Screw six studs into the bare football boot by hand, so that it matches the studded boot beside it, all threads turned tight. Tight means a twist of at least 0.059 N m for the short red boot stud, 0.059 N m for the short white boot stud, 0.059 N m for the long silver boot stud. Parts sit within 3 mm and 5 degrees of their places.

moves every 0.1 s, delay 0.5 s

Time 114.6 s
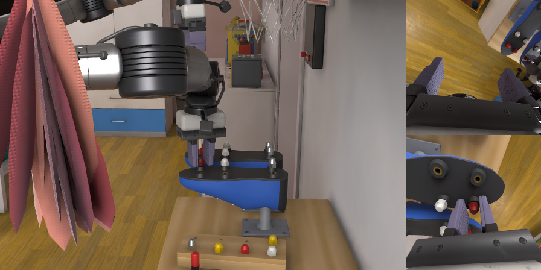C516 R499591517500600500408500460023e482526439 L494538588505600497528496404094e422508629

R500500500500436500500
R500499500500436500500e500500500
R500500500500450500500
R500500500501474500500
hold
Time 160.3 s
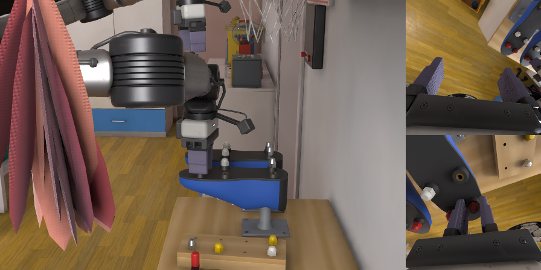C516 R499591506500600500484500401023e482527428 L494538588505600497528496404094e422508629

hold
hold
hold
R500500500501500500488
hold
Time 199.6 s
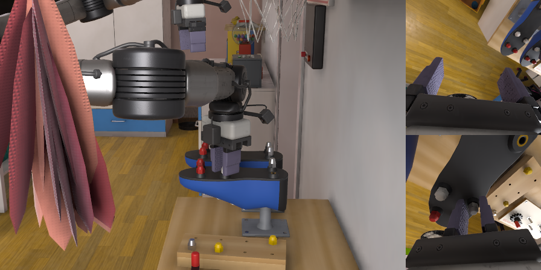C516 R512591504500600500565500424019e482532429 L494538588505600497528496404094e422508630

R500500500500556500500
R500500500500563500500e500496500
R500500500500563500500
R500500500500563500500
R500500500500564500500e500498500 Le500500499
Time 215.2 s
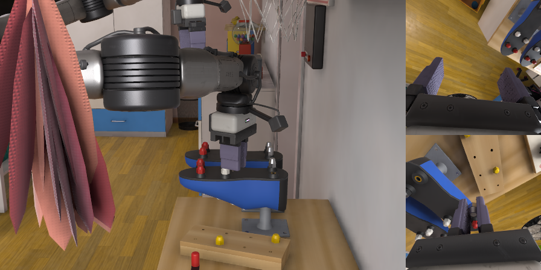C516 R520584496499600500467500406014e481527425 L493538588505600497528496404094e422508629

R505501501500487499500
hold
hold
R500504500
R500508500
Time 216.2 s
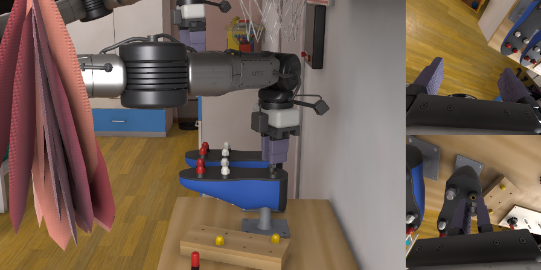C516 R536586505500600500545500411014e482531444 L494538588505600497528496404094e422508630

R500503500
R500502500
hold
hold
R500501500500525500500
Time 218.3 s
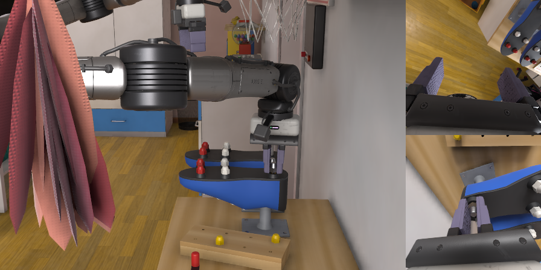C516 R536590504500600500408500540014e482532444 L493538588505600497528496404094e422508629

R501501500500563500500e500498502
R501501500500563500500
R501501500500563500500
R501501500500563500500e500497503
R501501500500563500500
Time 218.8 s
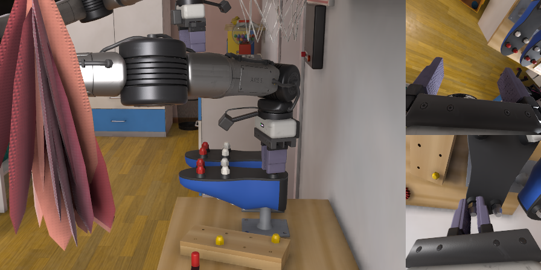C516 R536590505500600500496500600014e482531445 L493538588505600497528496404094e422508630

R501501500500564500500
R501501500500560500500e500498502
R501501500500539500500
hold
hold
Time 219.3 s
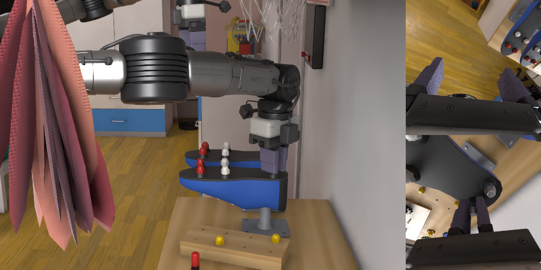C516 R536590505500600500582500558014e482529445 L493538588505600497528496404094e422508630

R501501500500500500500
hold
hold
R500500500500500500500
hold
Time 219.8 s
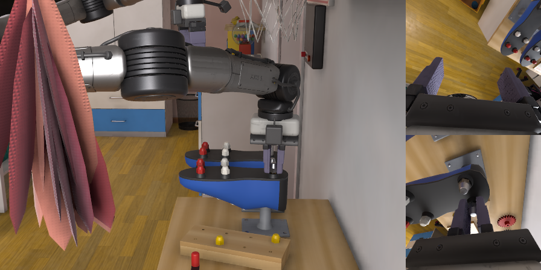C516 R536590505500600500598500482014e482528446 L493538588505600497528496404094e422508629

hold
hold
R500500500500500500510
R500500500500500500508
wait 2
R500500500500498500500
R501500500500485500500
R501500499500467500500
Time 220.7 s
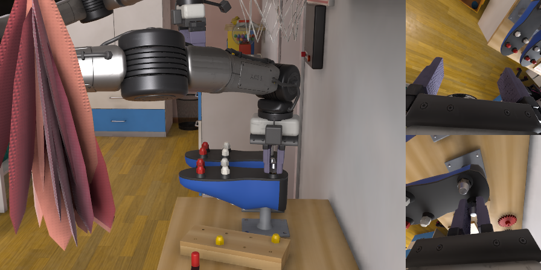C516 R536590505500600500598500481014e482528445 L494538588505600497528496404094e422508629

R500500499500451500500
R499500500500442500500e500501499
R500500500500438500500
R500500500500437500500
R500500500500437500500e501503501
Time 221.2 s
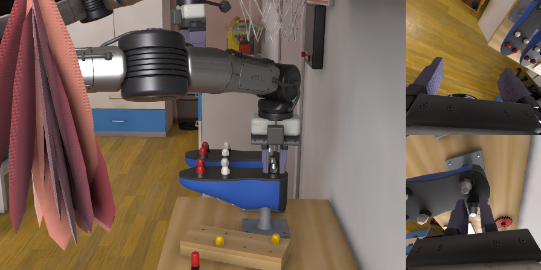C516 R537590505500600500600500503022e482529445 L494538588505600497528496404094e422508629

R500500500500436500500
R500500500500436500500
R500501500500437500500e500503499
R500500500500437500500
R500500500500436500500
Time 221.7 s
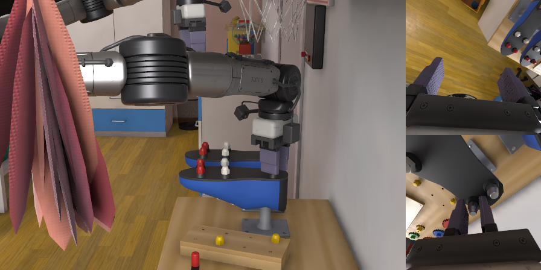C516 R536590504500600500546500589022e482530445 L494538588505600497528496404094e422508629

R500501500500437500500e500501499
R500500500500437500500
R500500500500436499500
R500499500500436500500e500500499
R500500500500437500500
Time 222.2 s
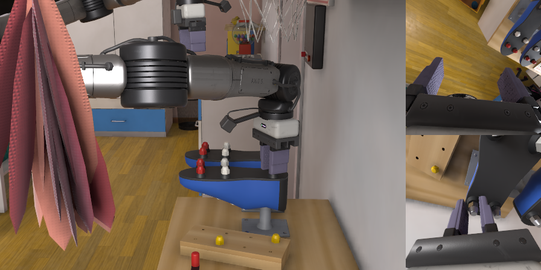C516 R536590504500600500450500586022e482532445 L494538588505600497528496404094e422508629

R501500500500437500500
R500500500500437500500
R500500500500436500500e500501500
R500500500500436500500
R500500500500436500500
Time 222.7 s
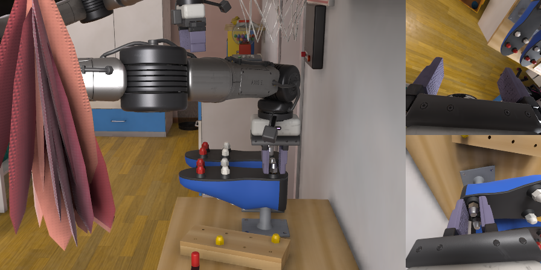C516 R536590504500600500402500481022e482533444 L494538588505600497528496404094e422509629

R500501500500437500500e500501500
R500500500500438500500
R500499500500456500500
R500500500500480500500
hold
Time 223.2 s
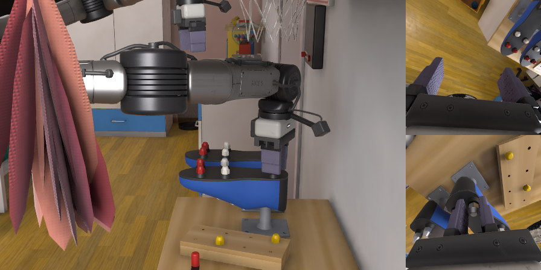C516 R536590504500600500474500404022e482534444 L494538588505600497528496404094e422509629

hold
R500500500500501500489
hold
hold
hold
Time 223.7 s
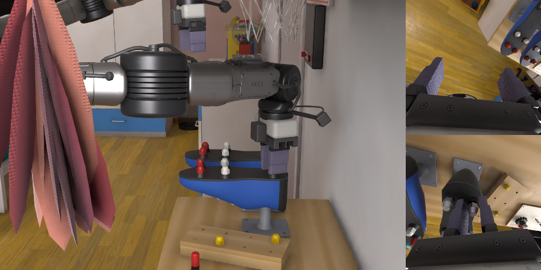C516 R536590504500600500534500406022e482535444 L494538588505600497528496404094e422508629

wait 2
R500500500500501500500
R500500500500520500500
R500500500500544500500e500497500
R500500500500559500500
R500500500500562500500
R500500500500563500500e500496500
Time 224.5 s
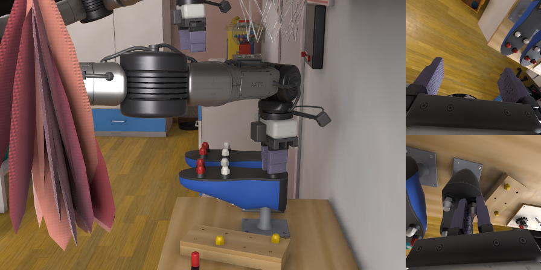C516 R536590505500600500534500406015e482535444 L494538588505600497528496404094e422508629

R500500500500564500500
R500500500500563500500
R500500500500564500500
R501500500500563500500e500496501
R501500500500564500500
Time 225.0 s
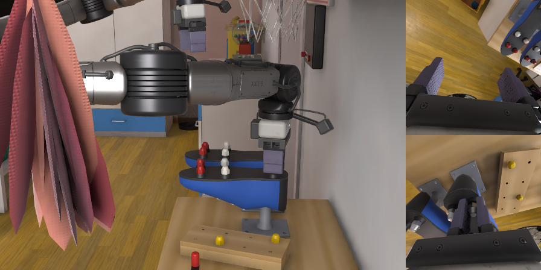C516 R536590504500600500453500412015e482534444 L493538588505600497528496404094e422509629

R501500500499564500500
R501500500500563500500
R501500500500563500500e500497501 Le500501500
R501500500500564500500
R501500500500564500500
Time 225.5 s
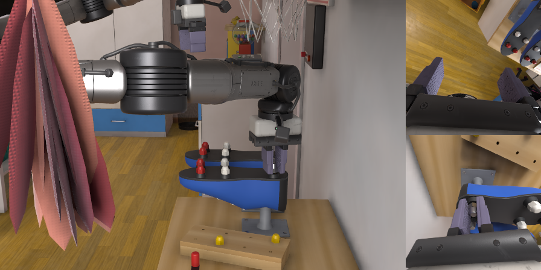C516 R536591504500600500400500504015e482532444 L493538588505600497528496404094e422508629

R501500500500564500500e500497502 Le500500500
R501500500500563500500
R501500500500563500500
R501500500500563500500e500497502
R501500500500564500500
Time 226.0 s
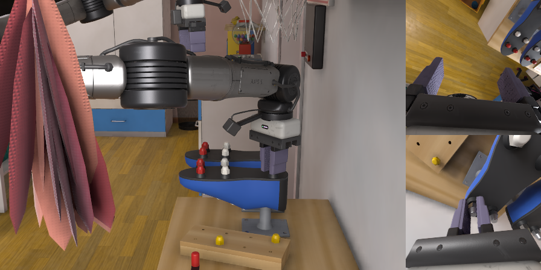C516 R536591504500600500450500586015e482532444 L493538588505600497528496404094e422509629

R501500500500564500500
R501500499500563500500e500496501
R501500499500558500500
R501500499500550500500
R501500499500532500500
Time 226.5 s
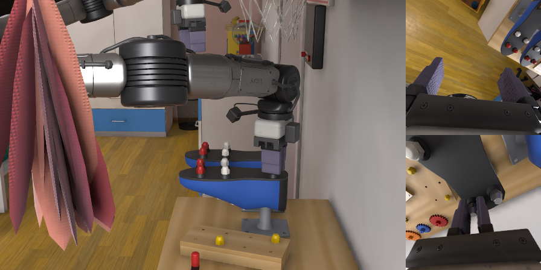C516 R536591505500600500565500576015e482530445 L493538588505600497528496404094e422508629

R501500499500514500500
hold
hold
R501500499500499500510
R501500499500499500508
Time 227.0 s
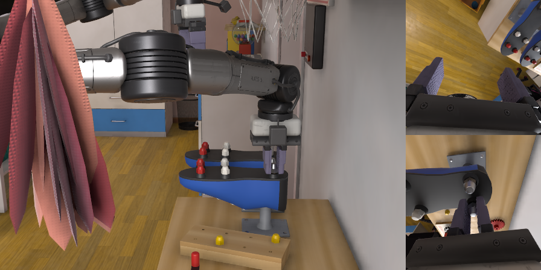C516 R536591505500600500599500488015e482529445 L493538588505600497528496404094e422508630

hold
hold
R500500500
hold
R499500501500499500500
R500500500500486500500
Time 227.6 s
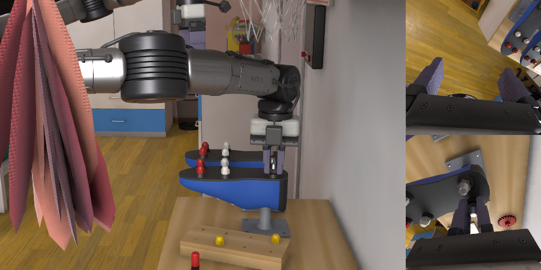C516 R536591505500600500598500482015e482529445 L493538588505600497528496404094e422508630

R500500500500468500500e500499501
R500500500500452500500
R500500500500442500500
R500499500500438500500e500502499
R500500500500437500500
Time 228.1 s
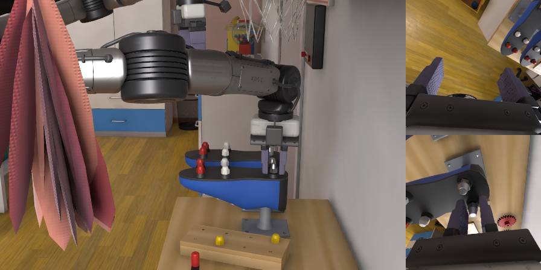C516 R536591505500600500599500489023e482529445 L494538588505600497528496404094e422508630

R500500500500436500500
R500501500500437500500e500504499
R500500500500437500500
R500500500500437500500e501501500
R500501500500437500500
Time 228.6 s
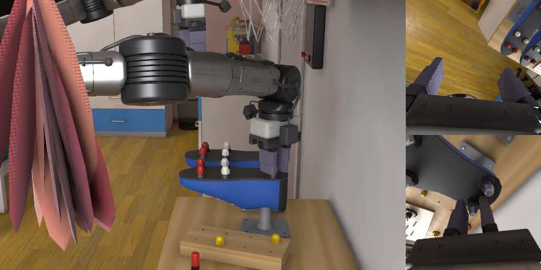C516 R536591504500600500573500569023e482530445 L494538588505600497528496404094e422509629

R500500500500436500500
R500500500500436500500e501500500
R500500500500437500500
R500500500500437500500
R500500500500437500500
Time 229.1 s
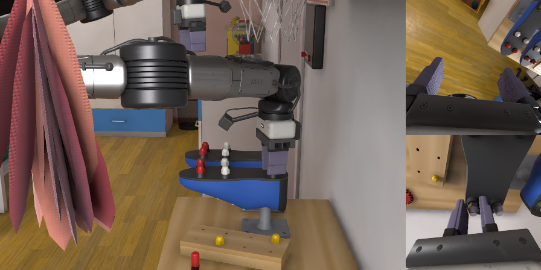C516 R536591505500600500460500592023e482532445 L494538588505600497528496404094e422508629

R500500500500437500500e500500500
R500500500500436500500
R501499500500436499500
R500501500500436500500e500500500
R500500500500437500500
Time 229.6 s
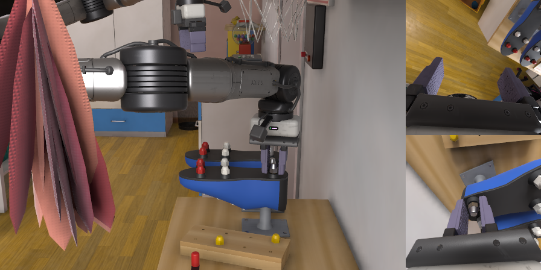C516 R536591505500600500400500504023e482533444 L494538588505600497528496404094e422509629

R500499500500437500500
R500500500500436500500
R500500500500438500500e500502500
R500500500500457500500
R500500500500480500500
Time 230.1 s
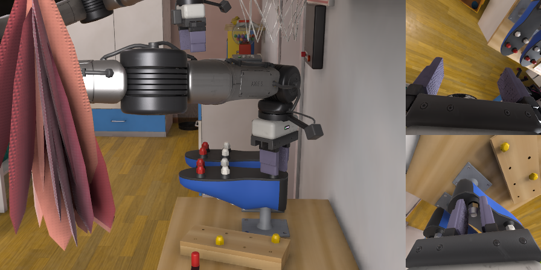C516 R536591505500600500453500412023e482533444 L493538588505600497528496404094e422509629

hold
hold
R500500500500501500488
hold
hold
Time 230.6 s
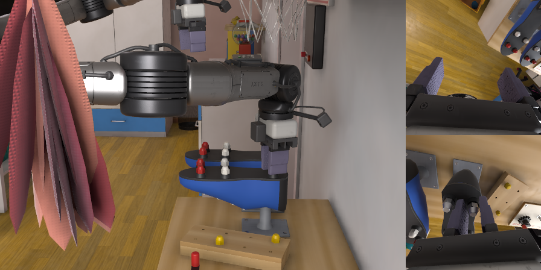C516 R537591505500600500533500405023e482534444 L494538588505600497528496404094e422508629

hold
hold
hold
R500500500500502500500
R500500500500520500500
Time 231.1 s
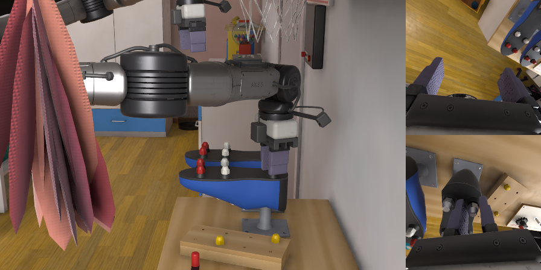C516 R537591505500600500534500406017e482535444 L494538588505600497528496404094e422508629

R500500500500543500500e500498500
R500500500500559500500
R500500500500563500500e500497500
R500500500500564500500
R500500500500563500500
R500500500500564500500e500497500
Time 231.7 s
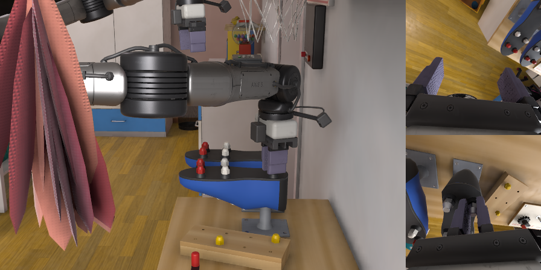C516 R536591505500600500516500401015e482534444 L494538588505600497528496404094e422509629

R500500500500563500500
R500500500500564500500
R501500500500564500500e500497501
R501500501500563500500
R501500501500563500500
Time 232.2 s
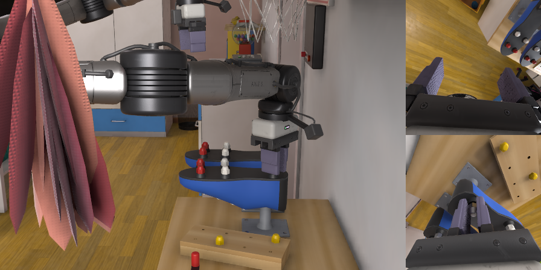C516 R536591504500600500419500441015e482534444 L494538588505600497528496404094e422509629

R501500500500563500500e500498501 Le499500500
R501500500500564500500
R501500500500564500500
R501500500500564500500e500497503 Le500500500
R501500500500563500500
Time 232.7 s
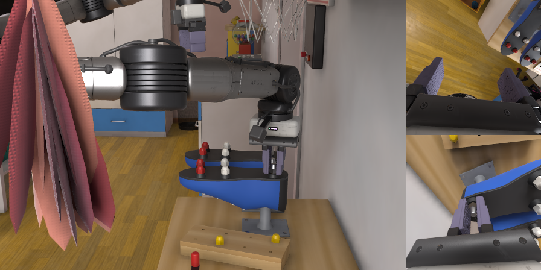C516 R536591504500600500412500547015e482533444 L493538588505600497528496404094e422508629

R502500500500563500500
R502500500500564500500e499497502
R501500500500564500500
R501500499500564500500
R501500499500563500500e500496502
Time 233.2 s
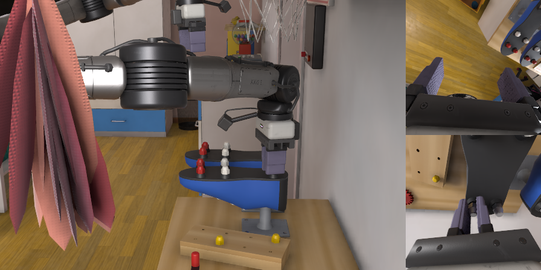C516 R536591505500600500503500600015e482531445 L493538588505600497528496404094e422508629

R501500499500557500500
R501500499500549500500
R501500499500533500500
hold
R501500499500503500500
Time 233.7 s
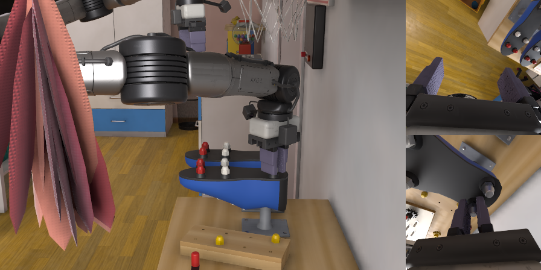C516 R536591505500600500591500541015e482530445 L493538588505600497528496404094e422508629

hold
R501500499500500500510
R501500499500499500508
hold
hold
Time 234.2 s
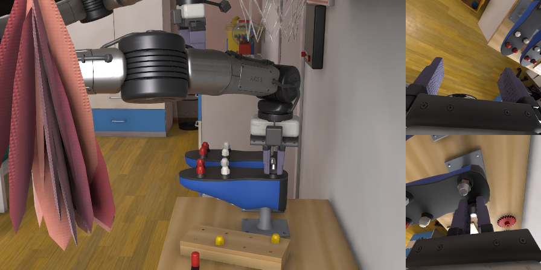C516 R536591505500600500598500482015e482529446 L493538588505600497528496404094e422508629

R500500500500499500500
R499500501500486500500
R499500501500468500500
R500500500500452500500e500502499
R500500499500442500500
R500500499500438500500e500500499
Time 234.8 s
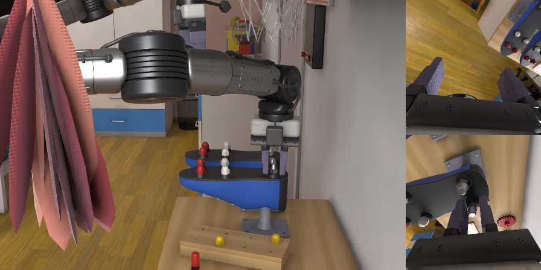C516 R537591504500600500598500482023e482529445 L494538588505600497528496404094e422508629

R500501500500436500500
R500500501500436500500
R500501500500437500500e501504500
R500500500500437500500
R500499500500436500500
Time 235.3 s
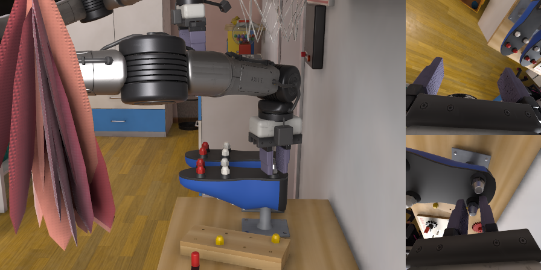C516 R537591504500600500586500551023e482530445 L494538588505600497528496404094e422508629

R500500500500436500500e500501501 Le499500500
R500500500500437500500
R500500500500437500500
R500500500499437500500
R500500500500436500500e500500500
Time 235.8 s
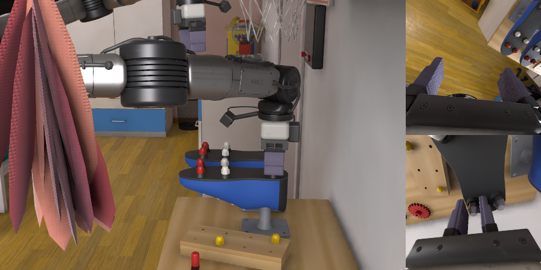C516 R536591504500600500503500600023e482531445 L494538588505600497528496404094e422508630

R500500500500436500500
R500499500500437500500
R500501500500437500500e500502500
R500500500500436500500
R500500500500436500500
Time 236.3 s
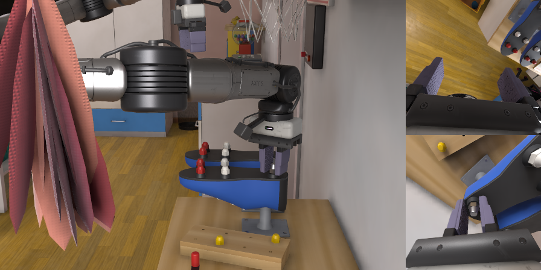C516 R536591504500600500407500536023e482533445 L494538588505600497528496404094e422508629

R500500500500437500500e499501498
R500500500500437500500
R500500500500437500500
R500500500500438500500e499501498
R500500500500457500500
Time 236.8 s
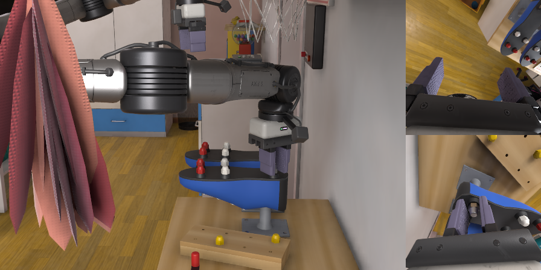C516 R536591504500600500420500441023e482533444 L494538588505600497528496404094e422507629

R500500500500480500500
hold
R500500500
R500500500500500500488
hold
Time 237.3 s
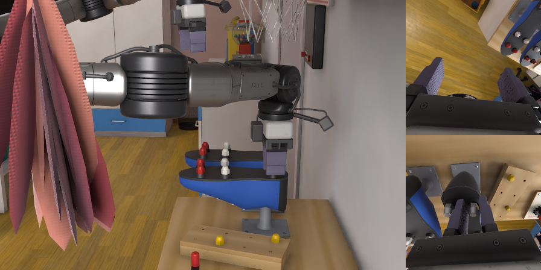C516 R536591504500600500526500403023e482534444 L494538588505600497528496404094e422507629

hold
hold
hold
hold
R500500500500502500500
R500500500500521500500
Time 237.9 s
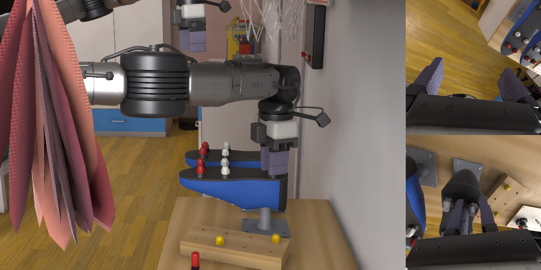C516 R536591504500600500534500406023e482535444 L494538588505600497528496404094e422507629

R500500500500544500500e500498500
R500500500500559500500
R500500500500562500500
R500500500500564500500e500498500
R500500500500563500500
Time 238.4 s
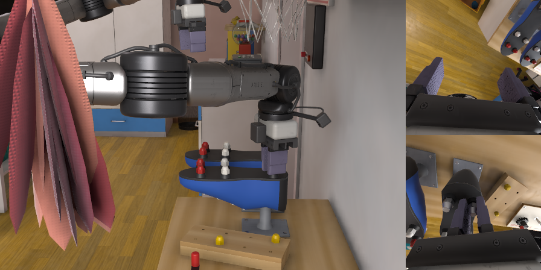C516 R536591505500600500531500405015e482535444 L494538588505600497528496404094e422507629

R500500500500563500500e500497500
R500500500500564500500
R501500500500563500500e500497501
R501500500500563500500
R501500500500563500500
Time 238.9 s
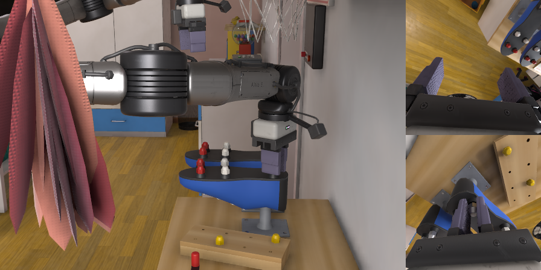C516 R536591504500600500426500432014e482534444 L494538588505600497528496404094e422508629

R501500500500564500500e500497501 Le500499500
R501500500500563500500
R501500500500563500500
R501500500500563500500e500497502 Le500500500
R501500500500564500500
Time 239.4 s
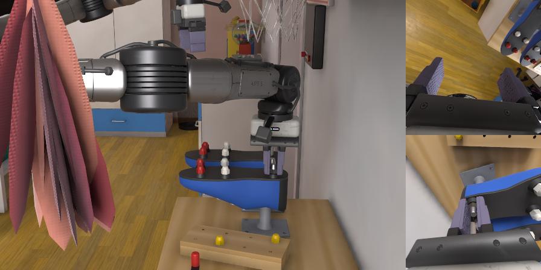C516 R536591504500600500403500526014e482533444 L493538588505600497528496404094e422508629

R501500500500564500500
R501500500500564500500e500498502 Le500500500
R501500500500563500500
R501500500500563500500
R501500500500563500500e500496502 Le500500500
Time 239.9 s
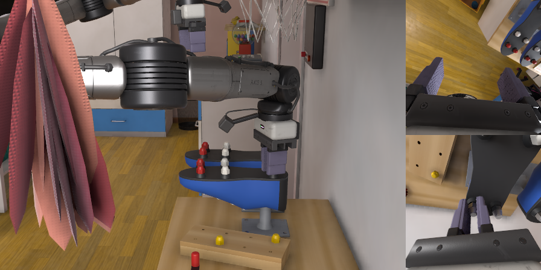C516 R536591505500600500492500600014e482531445 L493538588505600497528496404094e421508629

R501500499500563500500
R501500499500558500500
R501500499500550500500e500497501
R501500499500533500500
hold
